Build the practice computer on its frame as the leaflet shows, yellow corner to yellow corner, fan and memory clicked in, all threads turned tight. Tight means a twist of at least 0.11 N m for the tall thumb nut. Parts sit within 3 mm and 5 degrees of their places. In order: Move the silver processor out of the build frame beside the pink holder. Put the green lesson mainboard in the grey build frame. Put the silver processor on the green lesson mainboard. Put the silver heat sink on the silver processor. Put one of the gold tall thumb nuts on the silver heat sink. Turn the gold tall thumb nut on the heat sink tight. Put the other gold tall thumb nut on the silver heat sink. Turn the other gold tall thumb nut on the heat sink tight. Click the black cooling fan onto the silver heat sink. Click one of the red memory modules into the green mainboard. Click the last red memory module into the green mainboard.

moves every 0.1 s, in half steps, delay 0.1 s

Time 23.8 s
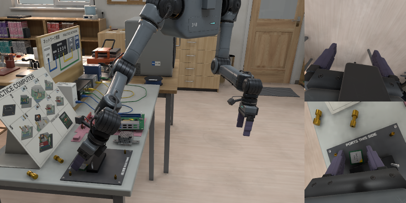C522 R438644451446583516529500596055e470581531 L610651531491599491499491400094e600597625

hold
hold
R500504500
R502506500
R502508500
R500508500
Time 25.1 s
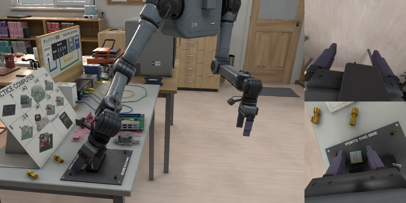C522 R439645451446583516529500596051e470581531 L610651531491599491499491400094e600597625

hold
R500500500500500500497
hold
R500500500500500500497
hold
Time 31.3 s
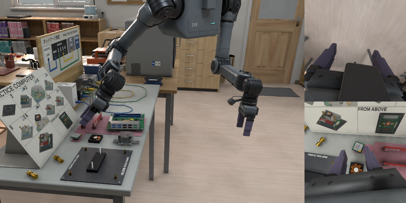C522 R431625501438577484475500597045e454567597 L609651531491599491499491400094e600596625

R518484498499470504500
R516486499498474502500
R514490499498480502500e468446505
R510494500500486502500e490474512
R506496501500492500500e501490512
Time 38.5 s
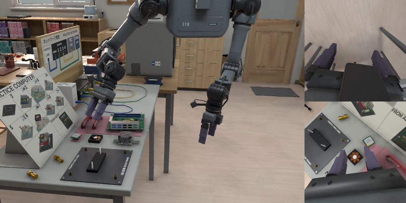C522 R440622502462580453421499561045e442575614 L563651512488599498445491417094e606596597

R514502506506464494500
R516502507506464497500
R516502507506464497500e487486507
R514502506506464497500e484486504
R514502506504464499500
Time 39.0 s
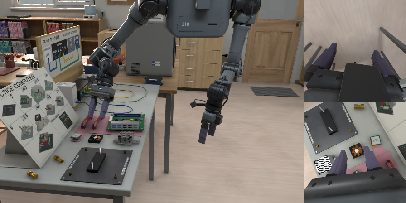C522 R445622504483583448405499531045e442573616 L563651512488599498445491417094e606596597

R514502509504464499500
R516502510503464497500
R514502509501464499500
R514502509503462500500
R514502509500464500500
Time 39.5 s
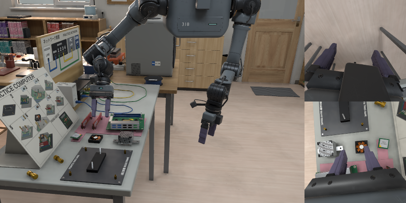C522 R449623506502585447400500496045e436567617 L563651512488599498445491417094e606596597

R514500509499464499500
R516502510499464499500
R514502509499464499500e490488496
R514500509499464499500e489490494
R514500509499462499500e484486493
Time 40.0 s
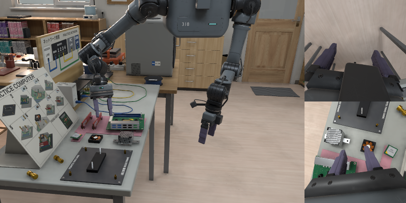C522 R453623509523584451409500458045e433563617 L563651512488599498445491417094e606596597

R513500510497462497500
R514500511496464496500
R514502511496466496500
R516502510496464496500
R514500511494464494500
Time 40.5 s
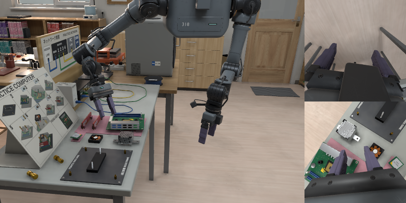C522 R457624512540581458427501432045e428558614 L563651512488599498445491417094e606597597

R514498511494464494500
R516500513496464493500
R514500511496464493500
R513500510494466492500
R513500513496466490500e479472462
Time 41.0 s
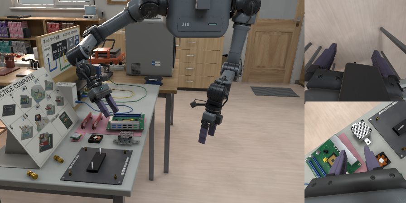C522 R461623515557576470454500411045e424554607 L563651512488599498445491417094e606597597

R514500514497464492500e472458455
R513498513497464492500e475458449
R513498513497466489500e477458443
R513500513497466489500e479450439
R511500511499470490500e480444435
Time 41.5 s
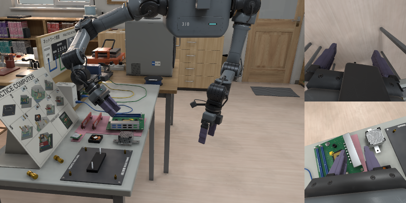C522 R465623518571569490486500401045e417542593 L563651512488599498445491417094e606596597

R508498509500474492500e485434436
R506500508500482494500e489444446
R501500507499488496500e496460467
hold
R500500503500498500500
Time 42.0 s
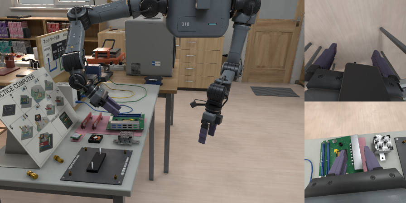C522 R466623520576566501501500400045e415530581 L563651512488599498445491417094e606596597

hold
hold
R508512500e501506496
R517526500e504516490
R527534499e507524490
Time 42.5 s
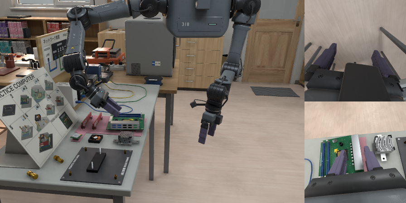C522 R468626520575566501502500400045e415531580 L563651512488599498445491417094e606596597

R528538500e509530489
R525540500e509526486
R523534500e507522484
R517526500e506518489
R513520501e504512493
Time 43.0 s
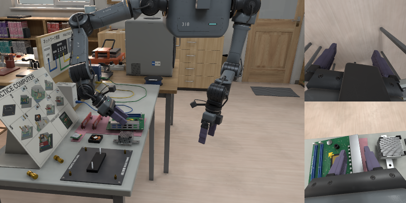C522 R475636520575566501502500400045e417538577 L563651512488599498445491417094e606596597

R507510501
hold
R500500500500498500500
R499500499500498500460
R501500499500500500460
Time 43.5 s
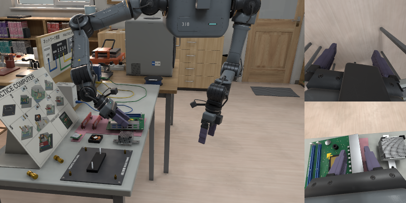C522 R475637520575566502502500400045e418539576 L563651512488599498445491417094e606596597

R500500500500500500460
hold
hold
R501500501500500500470
hold
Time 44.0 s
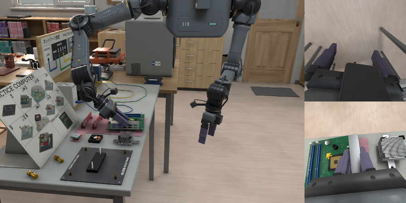C522 R475637521575566502502500400026e418539576 L563651512488599498445491417094e606596597

hold
R500500500
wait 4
R500480500500502500500
R497462497500504500500
R489460489500514500500
R483466480501524499500
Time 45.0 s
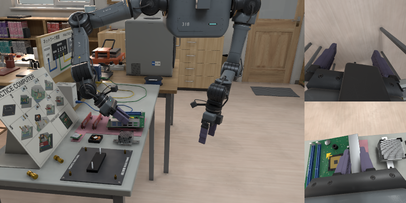C522 R475632520575566499499499400026e416532578 L563651512488599498445491417094e606596597

R480478477501530499500
R479488473500534500500
R477490472500538500500
R475490472500538500500
R473492473500538500500
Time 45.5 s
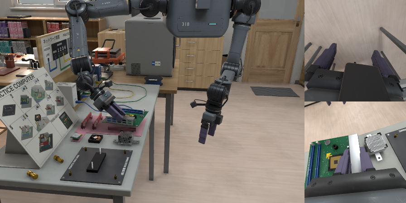C522 R469627512571566474465500406026e414519579 L563651512488599498445491417094e606596597

R473492473500538500500
R473492473500536500500
R473492473500536500500
R472492474500536500500
R472492474500536500500
